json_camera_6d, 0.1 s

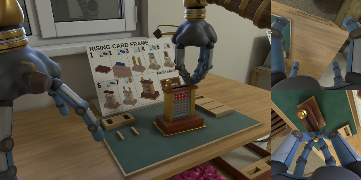R 182 -39 656, 4 94 35, 80 -24 55, 10, tips 0 -15 178, 16 -1 178, 1 15 178, -14 1 178. L -182 95 401, 12 91 41, -4 41 -91, 195, tips 0 110 179, 110 0 179, 0 -110 179, -110 0 179. Base. Camera 1127, -5 -94 -35
{"right": {"position": [0.182, -0.039, 0.656], "rotation": [-0.603, -0.256, 0.755, 0.796, -0.244, 0.554], "gripper": 0.010, "thumb": [0.000, -0.015, 0.178], "index": [0.016, -0.001, 0.178], "middle": [0.001, 0.015, 0.178], "ring": [-0.014, 0.001, 0.178]}, "left": {"position": [-0.182, 0.095, 0.401], "rotation": [0.991, -0.093, -0.091, -0.045, 0.414, -0.909], "gripper": 0.195, "thumb": [0.000, 0.110, 0.179], "index": [0.110, 0.000, 0.179], "middle": [0.000, -0.110, 0.179], "ring": [-0.110, 0.000, 0.179]}, "base": [0.000, 0.000, 0.000]}

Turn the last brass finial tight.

{"right": {"position": [0.181, -0.039, 0.655], "rotation": [-0.219, -0.334, 0.917, 0.975, -0.117, 0.190], "gripper": 0.000, "thumb": [0.000, 0.004, 0.166], "index": [-0.012, 0.001, 0.159], "middle": [0.000, -0.013, 0.160], "ring": [0.011, -0.001, 0.160]}, "left": {"position": [-0.182, 0.095, 0.401], "rotation": [0.991, -0.093, -0.091, -0.045, 0.414, -0.909], "gripper": 0.195, "thumb": [0.000, 0.110, 0.179], "index": [0.110, 0.000, 0.179], "middle": [0.000, -0.110, 0.179], "ring": [-0.110, 0.000, 0.179]}, "base": [0.000, 0.000, 0.000]}
